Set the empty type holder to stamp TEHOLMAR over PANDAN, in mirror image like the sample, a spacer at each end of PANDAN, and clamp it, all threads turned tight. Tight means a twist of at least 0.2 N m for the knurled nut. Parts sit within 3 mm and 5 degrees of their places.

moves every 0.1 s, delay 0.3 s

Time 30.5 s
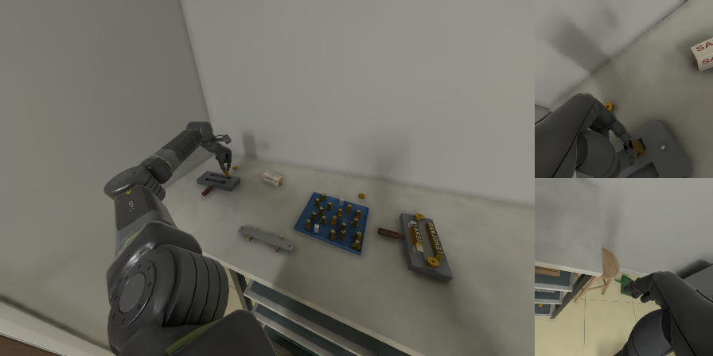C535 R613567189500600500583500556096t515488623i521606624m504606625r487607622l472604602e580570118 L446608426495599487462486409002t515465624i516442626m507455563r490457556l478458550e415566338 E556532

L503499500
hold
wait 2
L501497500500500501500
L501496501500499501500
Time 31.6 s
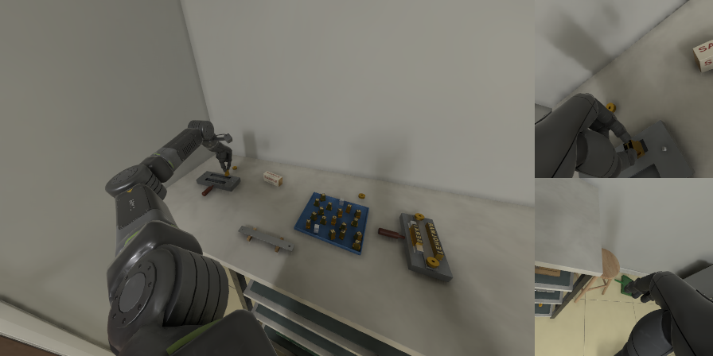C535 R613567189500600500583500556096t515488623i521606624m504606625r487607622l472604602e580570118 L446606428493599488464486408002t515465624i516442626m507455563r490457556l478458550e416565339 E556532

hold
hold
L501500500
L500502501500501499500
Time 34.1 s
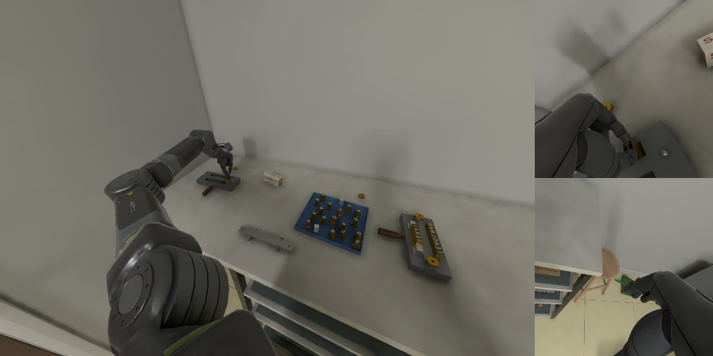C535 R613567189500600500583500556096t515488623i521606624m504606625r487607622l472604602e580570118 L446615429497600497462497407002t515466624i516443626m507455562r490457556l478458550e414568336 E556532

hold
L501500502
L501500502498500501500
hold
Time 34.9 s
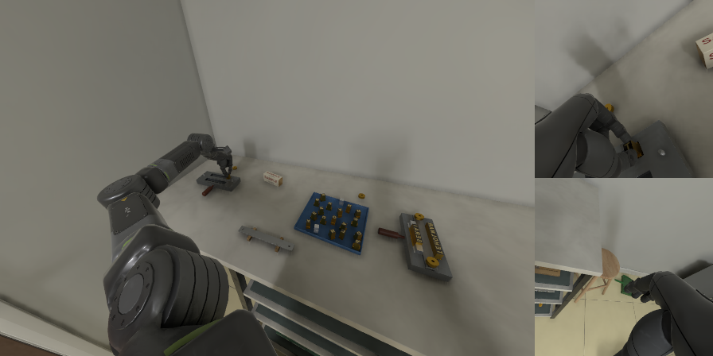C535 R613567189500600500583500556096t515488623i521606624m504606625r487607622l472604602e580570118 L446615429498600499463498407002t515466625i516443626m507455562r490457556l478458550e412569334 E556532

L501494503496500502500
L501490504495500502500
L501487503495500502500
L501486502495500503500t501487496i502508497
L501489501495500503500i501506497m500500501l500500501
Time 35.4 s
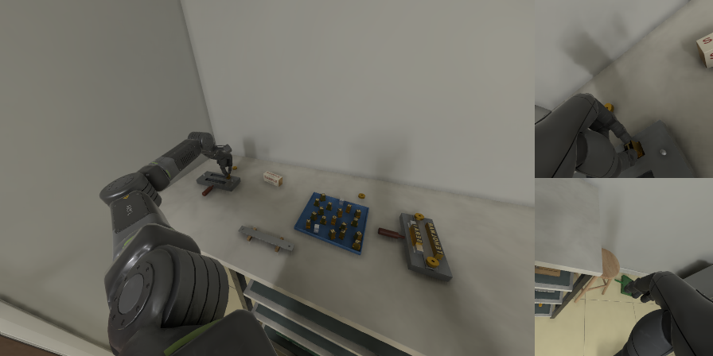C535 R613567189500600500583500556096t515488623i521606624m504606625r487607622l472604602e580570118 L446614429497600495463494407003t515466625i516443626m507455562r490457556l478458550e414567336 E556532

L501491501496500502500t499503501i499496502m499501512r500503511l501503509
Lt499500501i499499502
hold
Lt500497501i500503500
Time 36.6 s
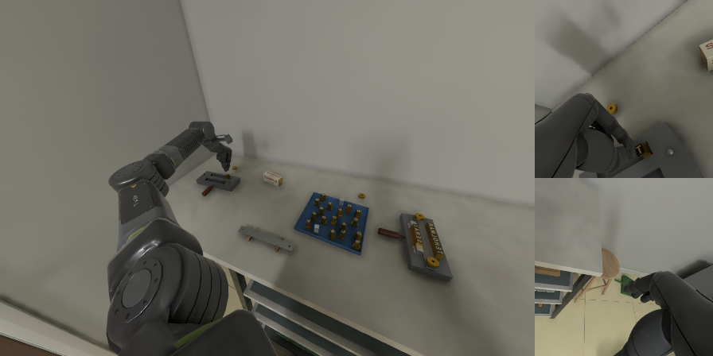C535 R613567189500600500583500556096t515488623i521606624m504606625r487607622l472604602e580570118 L445609430493599487463486408000t515459624i517449626m506456572r490460564l479461557e418562340 E556532

Re500499500 Lt500496499e500491500
Li501504499
Le500492499
hold
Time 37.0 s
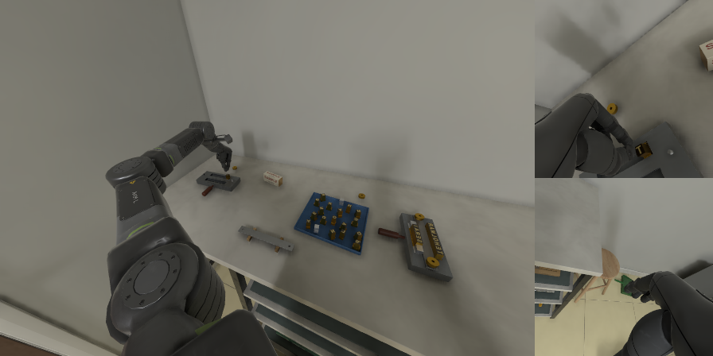C535 R613567189500600500583500556096t515488623i521606624m504606625r487607622l472604602e579570118 L446609430493599487463486408000t515460624i517449625m506456569r490459561l479460555e418559340 E556532

Re500500500 Le500491500
Lt501496498
Le501491499
Le501491500
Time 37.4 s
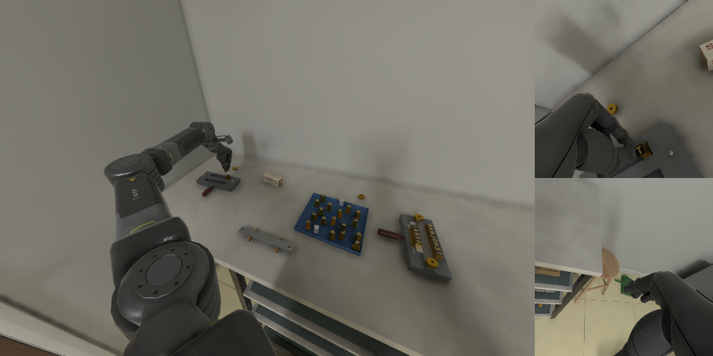C535 R613568189500600500583500556096t515488623i521606624m504606625r487607622l472604602e580571118 L446609430494599487463486408000t515460624i517449626m506456569r490459561l479460555e418557340 E556532

Lt500496499e501489499
Le501490499
Lt500496499e502489500
Li501503499e502489499
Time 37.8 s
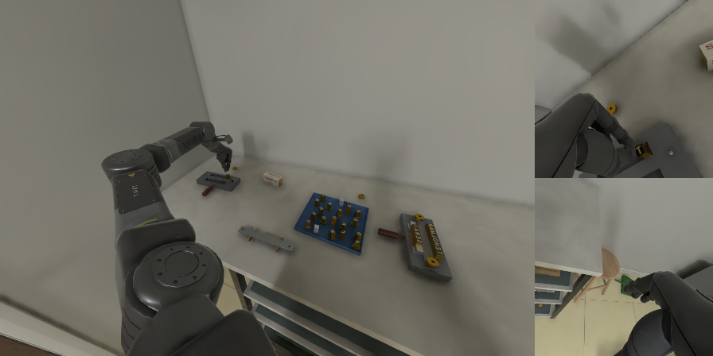C535 R613567189500600500583500556096t515488623i521606624m504606625r487607622l472604602e579570118 L446609430493599487463486408000t515460624i517449626m506456569r490459561l479460555e418553340 E556532

Le503489501
Le503488500
Lt500497498i500501499e504488501
Lr500500501l500500501e505486501
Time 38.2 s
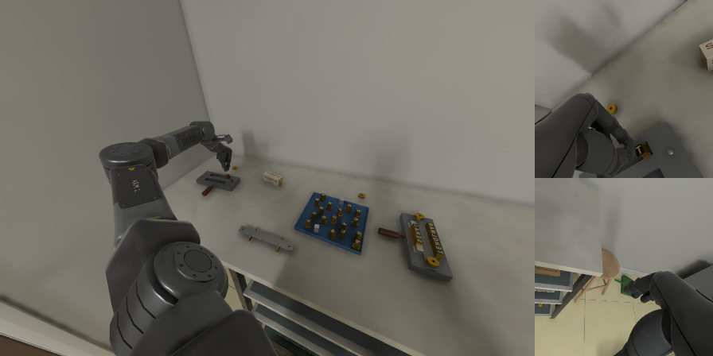C535 R613567189500600500583500556096t515488623i521606624m504606625r487607622l472604602e579570118 L446608430493599487463486408000t515461624i518450625m506456569r490459561l479460555e419549340 E556532

Lm500500501e506485501
Lt500495499e507484501
Lm501500500e508485502
L501498500r500500499l500500499e509485502
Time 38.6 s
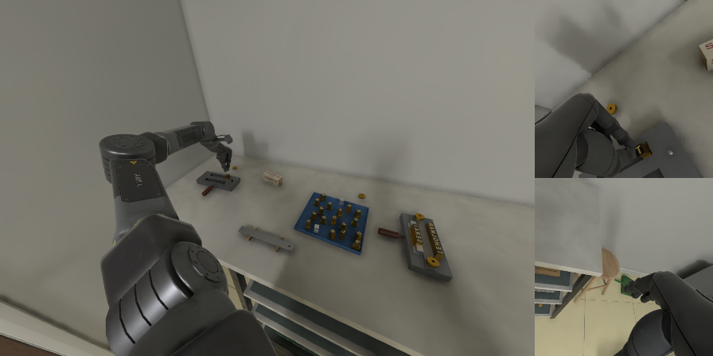C535 R613567189500600500583500556096t515488623i521606624m504606625r487607622l472604602e579570118 L446609430493599487463486408000t514462624i518451625m506456569r490459561l479460555e421543340 E556532

Lm500500499e507489501
Lt500496498i500499500
Lm499500500l501500501
Lm500500501r500500501
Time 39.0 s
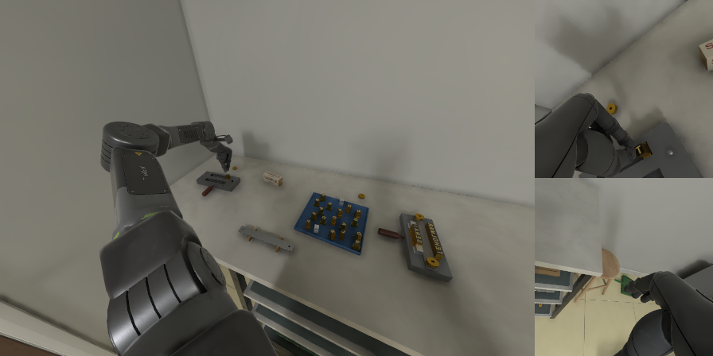C535 R613567189500600500583500556096t515488623i521606624m504606625r487607622l472604602e579570118 L446609430493599487463486408000t514462624i518451625m507456569r490459561l478460555e424538341 E556532

hold
Lm501500500r499500500l500500499
L503499499500501500500i500498500l500500499
L506499496500503500500t500501499i499493501m500500501r500500501l500500501
L513499490500508500500t500508500i498484502m499500504r500501503
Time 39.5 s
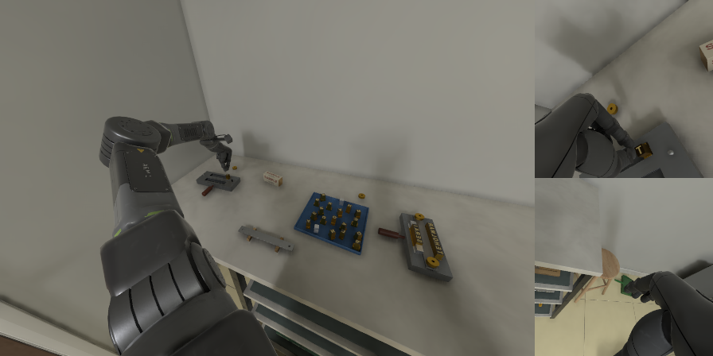C535 R613567189500600500583500556096t515488623i521606624m504606625r487607622l472604602e579570118 L445608430493599487463486408000t514462624i518451625m506456569r490459562l479460556e424538341 E556532

L524499482501515500500t500511500i498480502m499500505r500501505
L536499474502523499500i498483501r500501503l500500502
L545499466502529498500t500504500r500500502
L549499463501533498500i499499499l500500502e492498493
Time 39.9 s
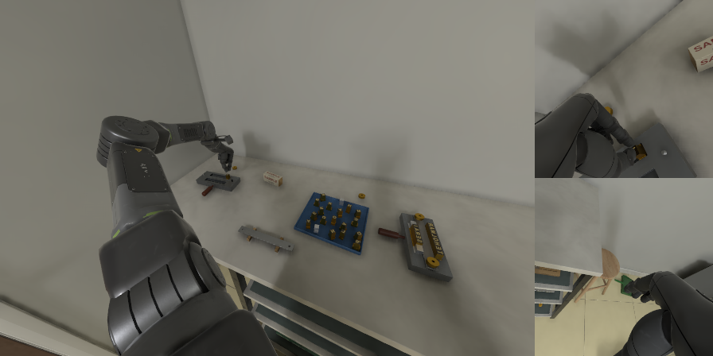C535 R613567189500600500583500556096t515488623i521606624m504606625r487607622l472604602e579570117 L450608426492599489454486413006t514469623i516440628m506456572r490460564l479460557e423536339 E556532

L552499461501535498500t500499501
L553499461501535498500
L553500460500535498500i500501499l501501501
L553500460500535498500t501499500
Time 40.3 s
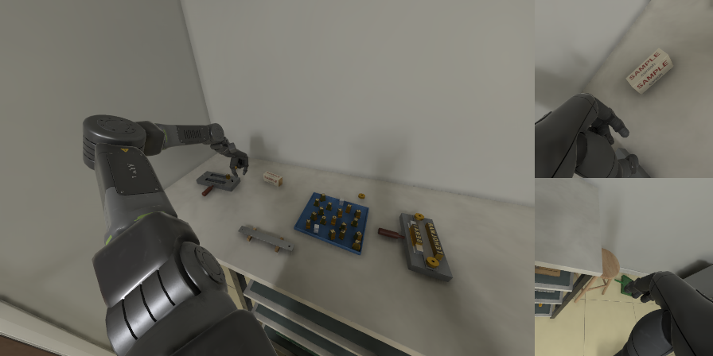C535 R613567189500600500583500556096t515488623i521606624m504606625r487607622l472604602e579570118 L468609413491599495421490439013t514473624i515433627m506456574r490460566l478460559e419535337 E556532

L553499461500534497500
L552499462499534497500
L552500461499534498500
L552500461499535498500
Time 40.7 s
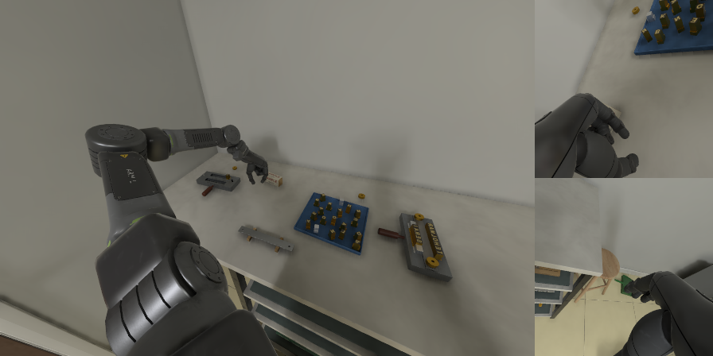C535 R613567189500600500583500556096t515488623i521606624m504606625r487607622l472604602e579570118 L491608395493600501401493488011t515471624i515434626m506456574r490460566l479461560e419542339 E556532

L552500462499534497500
L552500462498534497500
L551501462498534498500t500499500
L549502463498533499500
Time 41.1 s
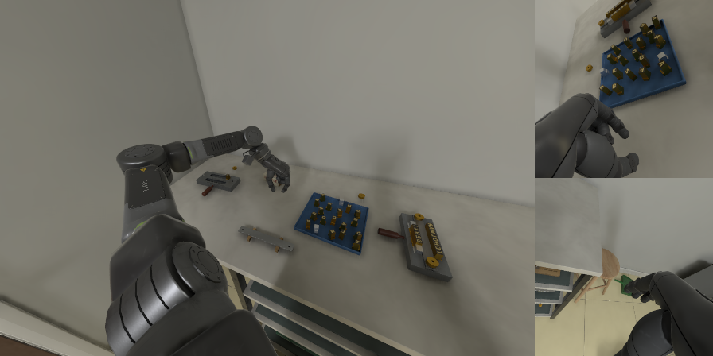C535 R613567189500600500583500556096t515488623i521606624m504606625r487607622l472604602e579570118 L509609382496600502404495529011t515471624i515434625m506456574r490460566l479461560e427560346 E556532

L545505467498530499500
L536507473498524499500
L523507482499516499500
L512505490499509500500
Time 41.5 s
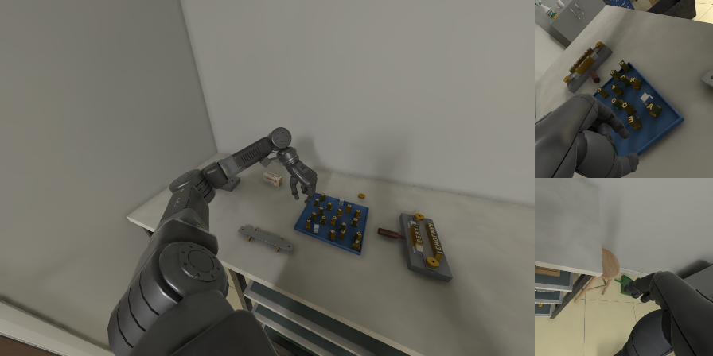C535 R613567189500600500583500556096t515488623i521606624m504606625r487607622l472604602e579570118 L528610367499600501427499568011t515470624i515434625m506456574r490460566l479461560e448581352 E556532

L504502496500503500500
hold
hold
hold
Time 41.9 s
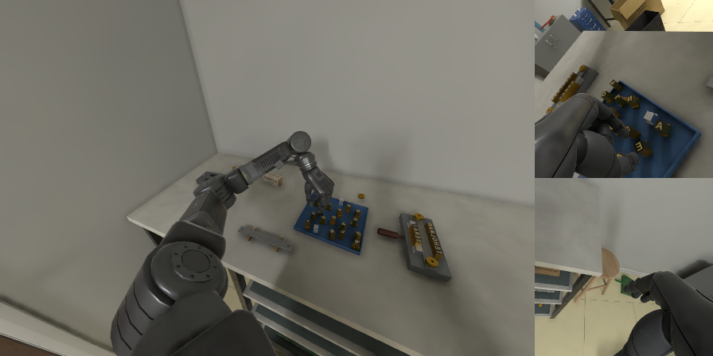C535 R613567189500600500583500556096t515488623i521606624m504606625r487607622l472604602e579570118 L534612362500600500438500579010t515470624i515434625m506456574r490460566l479461560e456585352 E556532

L500500500
hold
L498501501
hold
hold
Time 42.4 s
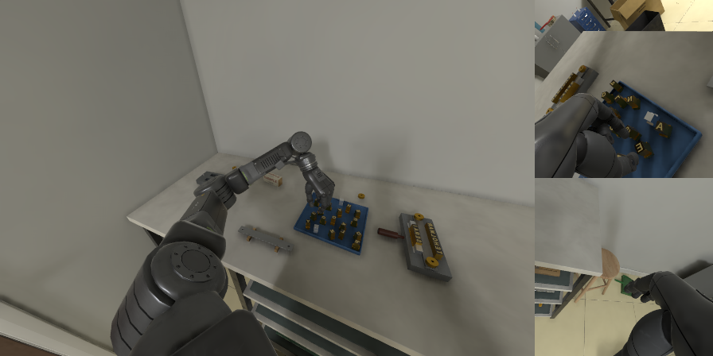C535 R613567189500600500583500556096t515488623i521606624m504606625r487607622l472604602e579570118 L534612362500600500438500578010t515470624i515434625m506456574r490460566l479461560e456585352 E556532

hold
L498504499
L497509498
L496512497
L497512498
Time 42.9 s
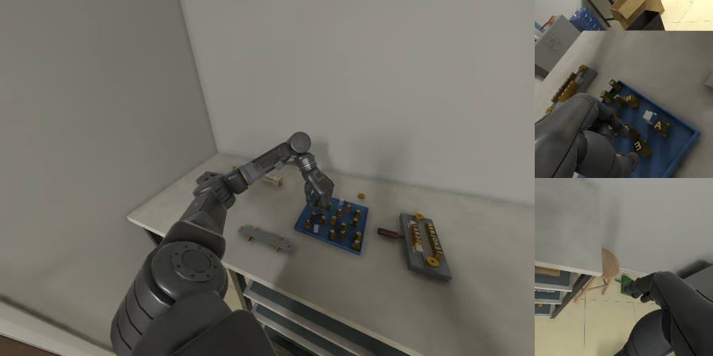C535 R613567189500600500583500556096t515488623i521606624m504606625r487607622l472604602e579570118 L534612362500600500438500578010t515470624i515434625m506456574r490460566l479461560e455585352 E556532

L498510499
L499507500
hold
L500501500
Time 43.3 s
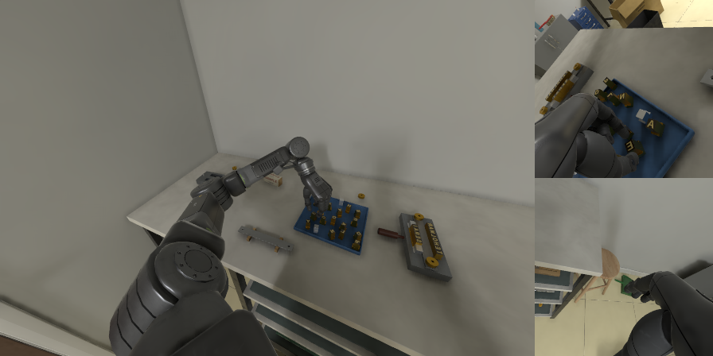C535 R613567189500600500583500556096t515488623i521606624m504606625r487607622l472604602e579570118 L532617361500600500438500578010t515470624i515434625m506456574r490460566l479461560e453586351 E556532

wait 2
Lt500496500i500503500
hold
Lt500496500
Lt500496500i500503500
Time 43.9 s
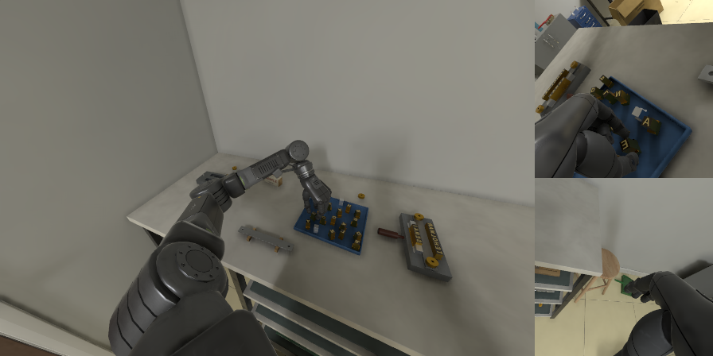C535 R613567189500600500583500556096t515488623i521606624m504606625r487607622l472604602e579570118 L532619361500600500438500578010t515470624i515434625m506456574r490460566l479461560e453587351 E556532

Lt500496500i500503500
Lt500496500i500503500
Lt500498499i500502499
Lt500493497i501507497m500500498r500499498l500500499
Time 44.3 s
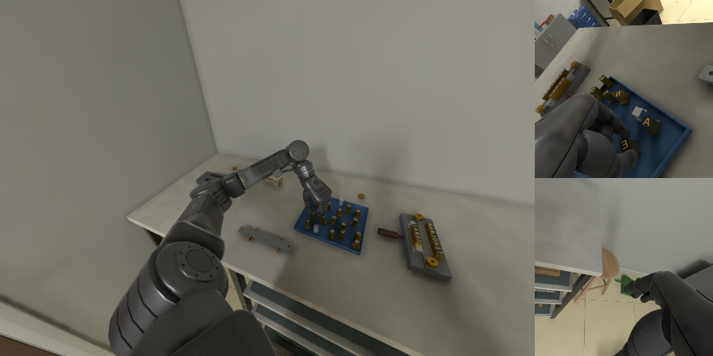C535 R613567189500600500583500556096t515488623i521606624m504606625r487607622l472604602e579570118 L532619361500600500438500578004t515465624i516438626m506456574r490460566l479461560e453587351 E556532

Lt501488496i502513496m500500497r500500497l500500497
Lt501487495i502513495
L500496500i502513496m500500497r500500497l501500497
L500492500m500500497r500500497
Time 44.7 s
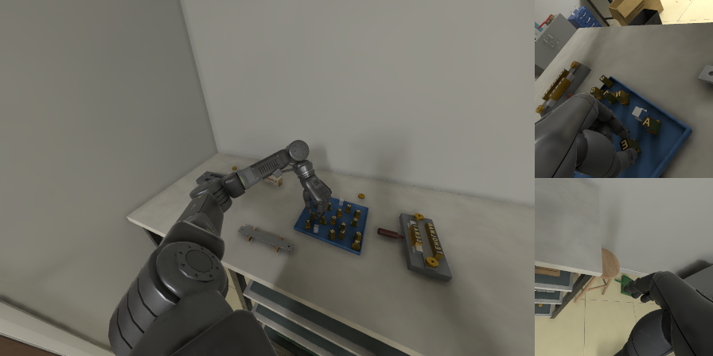C535 R613567189500600500583500556096t515488623i521606624m504606625r487607622l472604602e579570118 L532619361500600500438500578002t515464624i516439625m506456572r490460565l479461558e453587351 E556532

L500484500i502513496m500500497r500500497l501499498
L499475500m500500497r500500497l500500498
L496471504500497500500
L489472508500493500500m500500497r500499497l500500498
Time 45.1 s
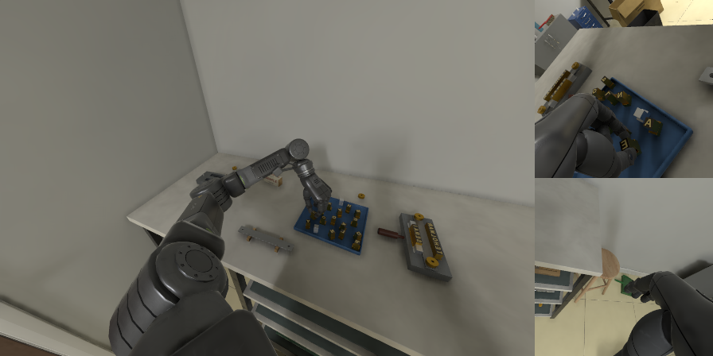C535 R613567189500600500583500556096t515488623i521606624m504606625r487607622l472604602e579570118 L532616361500600500438500578001t515464624i516440625m506456569r490460561l479461555e453586351 E556532

L479480516500486500500
L467490524501479501500m500500497l500499498
L457497531501472502500
L452500535501469502500m500500497r500499499l500499499
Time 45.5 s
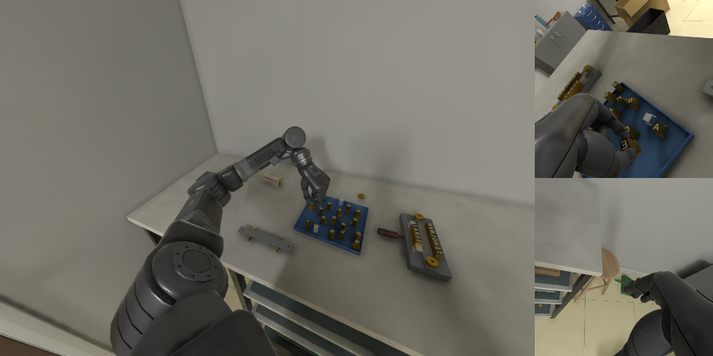C535 R613567189500600500583500556096t515488623i521606624m504606625r487607622l472604602e579570118 L528606364500600500431500572001t515464624i516440625m506455566r490460558l479460553e449581352 E556532

L450499537501468502500
L451499537501468502500e457422478
L452498537501467502500t502487496r499499499l500499499e472426478
L450499538501467502500e481443478
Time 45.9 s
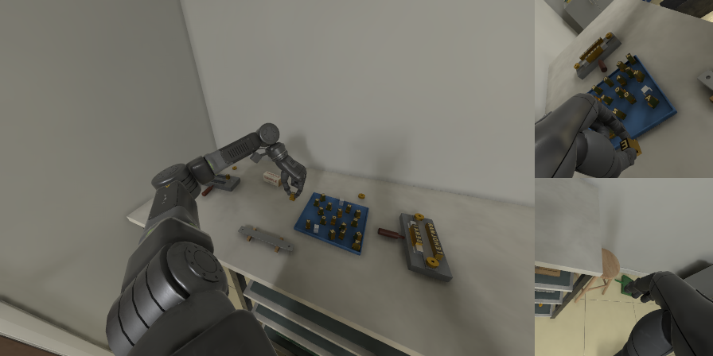C535 R613567189500600500583500556096t515488623i521606624m504606625r487607622l472604602e579570118 L511606378497600501408497539001t515464624i516440625m506455563r490459557l478459552e429565347 E556532

L450499539500467503500
L450499539500467503500
L451499539500467503500
L450499538500467502500
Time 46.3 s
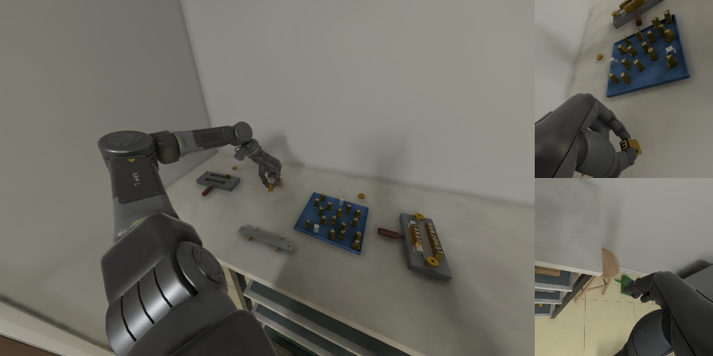C535 R613567189500600500583500556096t515488623i521606624m504606625r487607622l472604602e579570118 L488605395494600498401493490001t515464624i516440625m506455562r490458556l478458551e420541339 E556532

L451499538500467502500e500487495
L451499537499468503500e504489499
L451500538499468503500e507493503
L451500538499467502500
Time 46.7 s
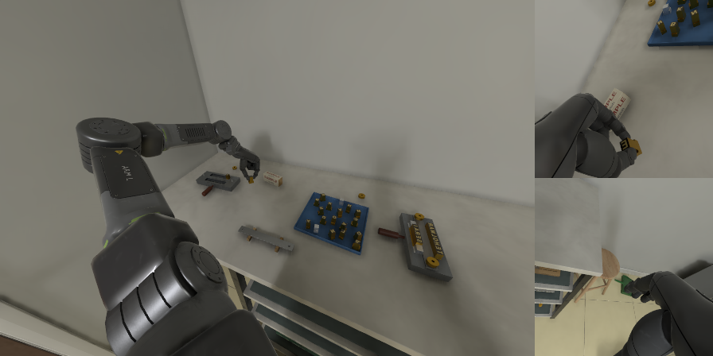C535 R613567189500600500583500556096t515488623i521606624m504606625r487607622l472604602e579570118 L471605408493600495412491452001t515464624i516440625m506455562r490458556l478458551e418535335 E556532

L455502535499469502500
L460504531499473502500
L469505524499479502500
L481505515499487501500
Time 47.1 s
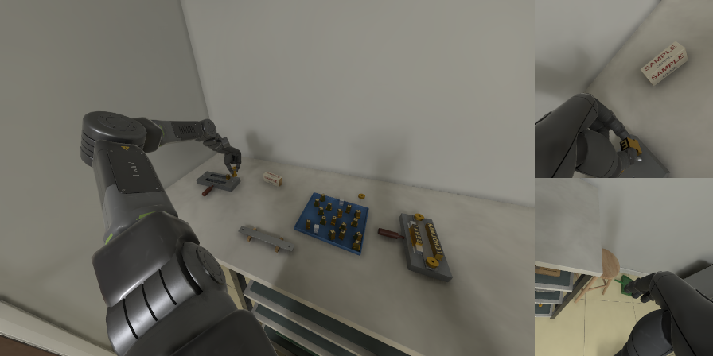C535 R613567189500600500583500556096t515488623i521606624m504606625r487607622l472604602e579570118 L452606422494599490442488420001t515464624i516440625m506455562r490458556l478458551e421534337 E556532

L491503507500493501500
L498501502
hold
hold
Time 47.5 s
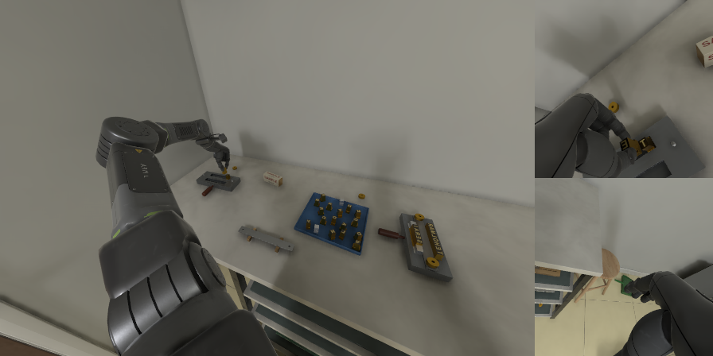C535 R613567189500600500583500556096t515488623i521606624m504606625r487607622l472604602e579570117 L442608429495599487460486409001t515464624i516440625m506455562r490458556l478458551e423538340 E556532

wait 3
L502498500
L503498500
hold
hold
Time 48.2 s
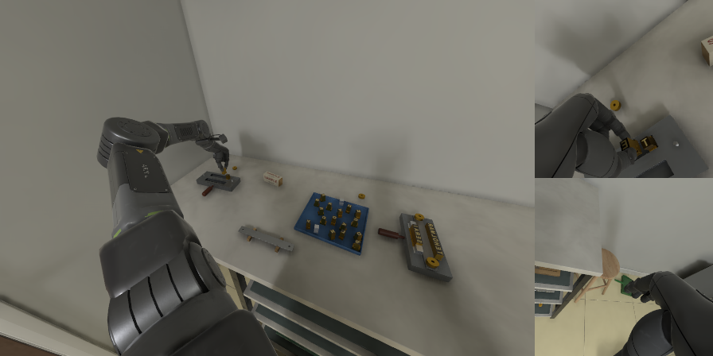C535 R613567189500600500583500556096t515488623i521606624m504606625r487607622l472604602e579570118 L442608430495599487461486409001t515464624i516440625m506455562r490458556l478458551e423538340 E556532

hold
L502499499501500500500
L502499497503500500500
L502498497504500500500
L500497499503500500500
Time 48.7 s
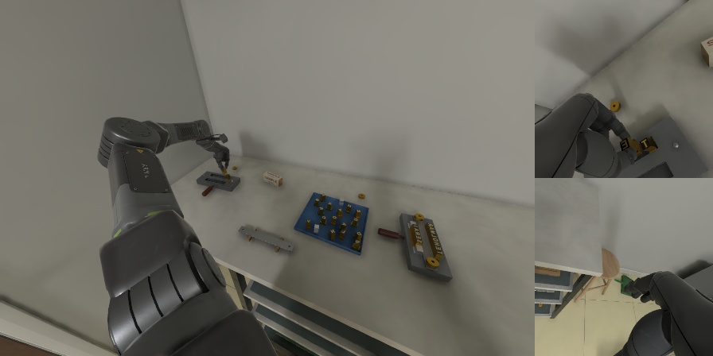C535 R613567189500600500583500556096t515488623i521606624m504606625r487607622l472604602e579570118 L443608430495599487460486409001t515464624i516440625m506455562r490458556l478458551e423538340 E556532

L500498501
L500501501502500499500
L501505500502500499500
L500505499503500499500
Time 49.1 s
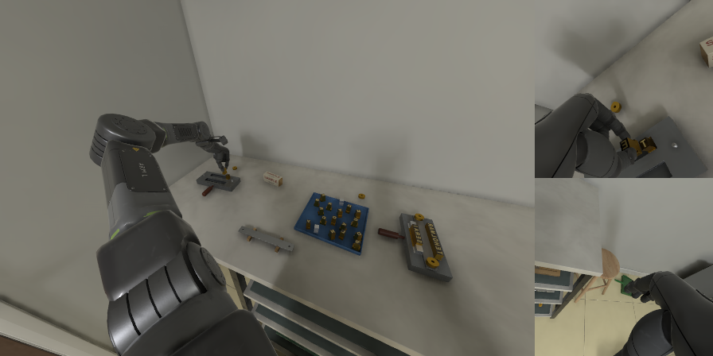C535 R613567189500600500583500556096t515488623i521606624m504606625r487607622l472604602e579570118 L443608429495600492460490409001t515464624i516440625m506455562r490458556l478458551e422536339 E556532

L501505498503500499500
L501505498503500499500
L501505498503500499500
L500505499504500499500
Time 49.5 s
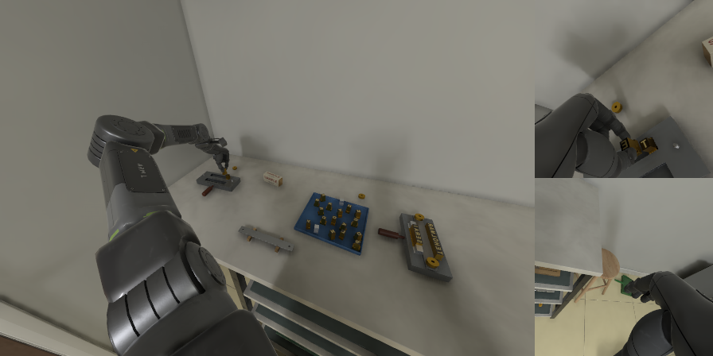C535 R613567189500600500583500556096t515488623i521606624m504606625r487607622l472604602e579570118 L442610429496600495460494408001t515464624i516440625m506455562r490458556l478458551e421536338 E556532

L500504498505500498500
L500505497506500497500
L502503496
L505501497
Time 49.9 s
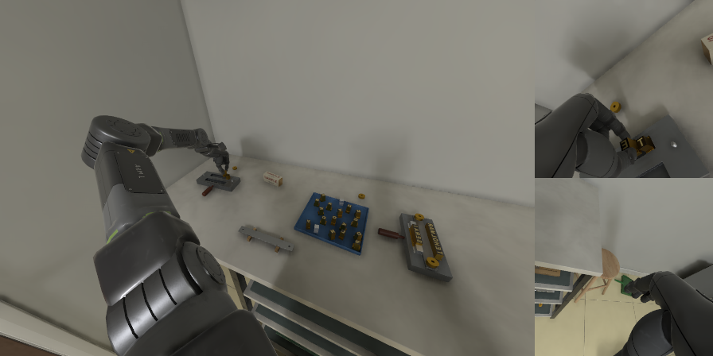C535 R613567189500600500583500556096t515488623i521606624m504606625r487607622l472604602e579570118 L442612429498600499460499408001t515464624i516440625m506455562r490458556l478458551e419536337 E556532

L507498498
hold
L503498500499500501500
L502498502493500503500
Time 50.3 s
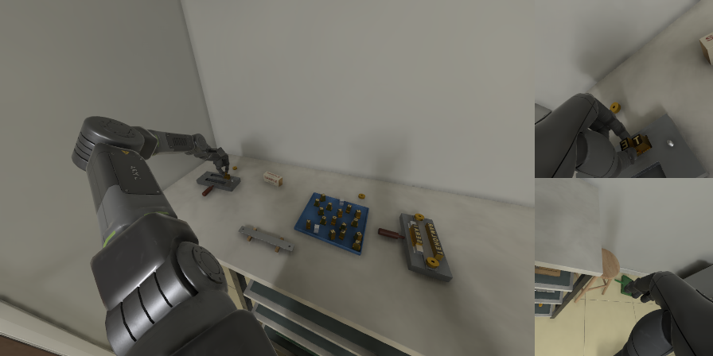C535 R613567189500600500583500556096t515488623i521606624m504606625r487607622l472604602e580570118 L443613428501600504460504408001t515464624i516440625m506455562r490458556l478458551e418535335 E556532

L501498504488500505500e516507515
L501500504490500505500
L501502502
L502501501
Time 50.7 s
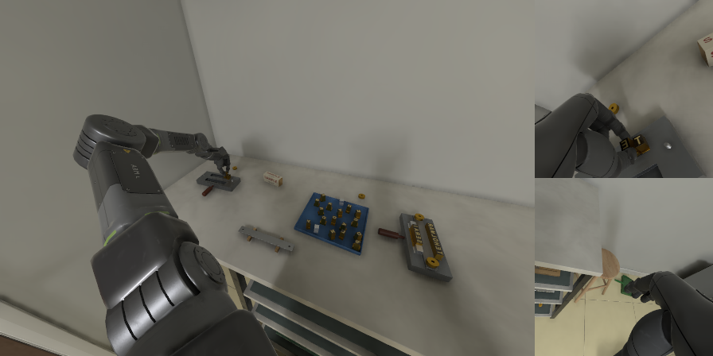C535 R613567189500600500583500556096t515488623i521606624m504606625r487607622l472604602e580570118 L444613429498600498460498408001t515464624i516440625m506455562r490458556l478458551e421536338 E556532

L502500501
L502501500502500499500
L501502499505500498500
L501503497507500497500
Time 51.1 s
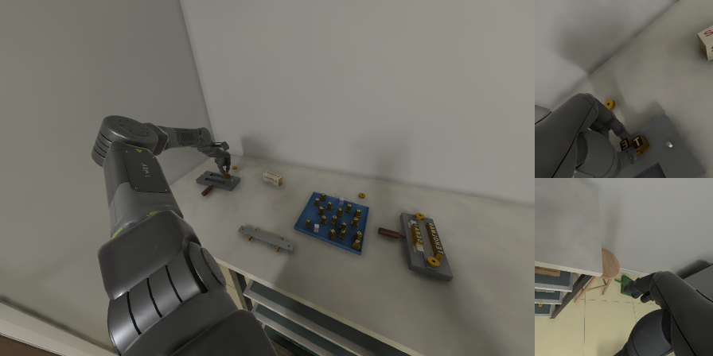C535 R613567189500600500583500556096t515488623i521606624m504606625r487607622l472604602e579570117 L443613429495600492460490409001t515464624i516440625m506455562r490458556l478458551e423537340 E556532

L501503495508500496500
L501504495507500497500
L501503497505500498500
L501502498
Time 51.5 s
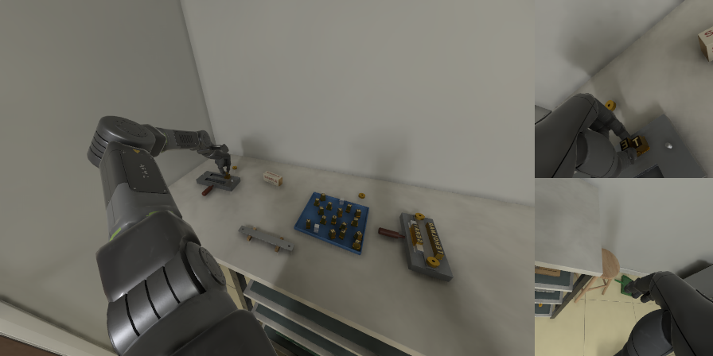C535 R613567189500600500583500556096t515488623i521606624m504606625r487607622l472604602e579570118 L443615429498600499460498408001t515464624i516440625m506455562r490458556l478458551e420536337 E556532

hold
L502499499
hold
hold
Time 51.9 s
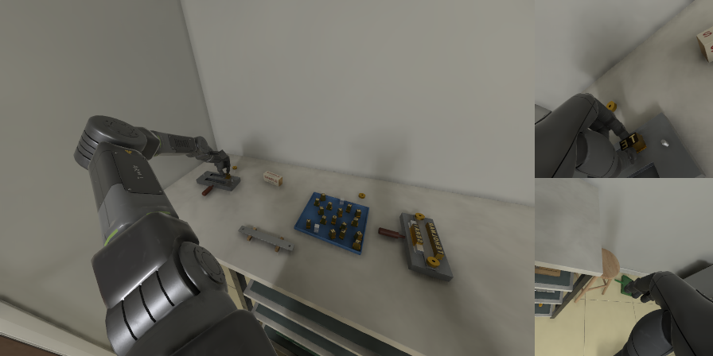C535 R613567189500600500583500556096t515488623i521606624m504606625r487607622l472604602e579570117 L443616428501600505460505408001t515464624i516440625m506455562r490458556l478458551e418535336 E556532

hold
Lt501494498i501507498
L502500500t500501500i500501500
Li500499500
L502498499t500501500i500498500
L501493499t500502500i500498500
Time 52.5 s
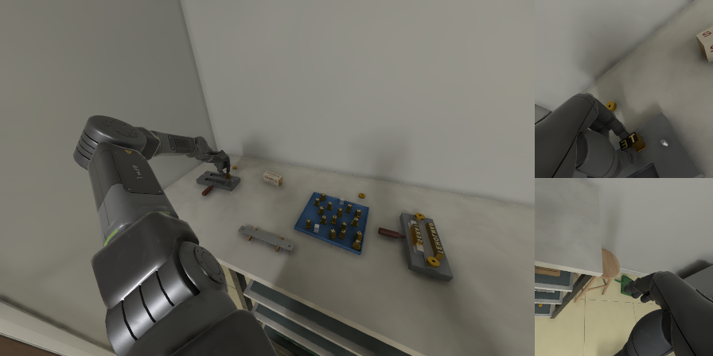C535 R613567189500600500583500556096t515488623i521606624m504606625r487607622l472604602e579570118 L443616428500600504460504408002t515464624i515439626m506455562r490458556l478458551e419535336 E556532

L501488500i499498500
L501484501t500502500
L501483500t500502500m500500502r500501502l500501501
L501486500t500503500m500501505r500501504l500502504
